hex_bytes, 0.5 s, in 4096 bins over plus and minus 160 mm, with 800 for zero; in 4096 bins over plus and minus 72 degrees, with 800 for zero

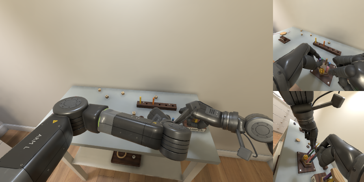R 167 407 296, -48 82 32, -69 -58 44, 0, tips 21 44 80, 17 47 124, 6 44 74, -9 33 67, -22 38 60. L 111 431 324, 43 79 43, 66 5 -75, 0, tips 15 -37 125, 16 -56 126, 6 -43 66, -10 -41 60, -21 -40 54. Base. Head 8 31. Camera 525, -1 64 77, 100 2 0

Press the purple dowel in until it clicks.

8128DF8D2800800800FFF8008008008008008008008008008008008008008008007BF821852800800800FF1800800800800800800800800800800800800800800800800800800800800
